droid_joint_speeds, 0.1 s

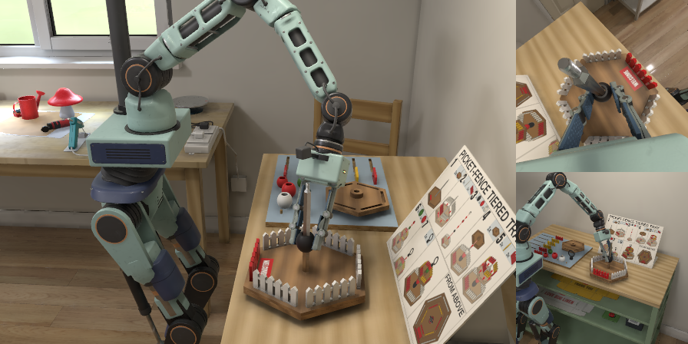R joints 9 49 -24 94 -22 41 105, 453 -367 113, -21 -48 -85, -92 40 0, 39. Torso joints 399. Base. Camera 445 -1337 701, -9 91 -41, 100 9 -2

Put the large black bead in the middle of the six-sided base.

[0.00, 0.27, -0.01, -0.05, 0.03, -0.19, 0.10, 0.79, 0.000, 0.000, 0.000, 0.00]
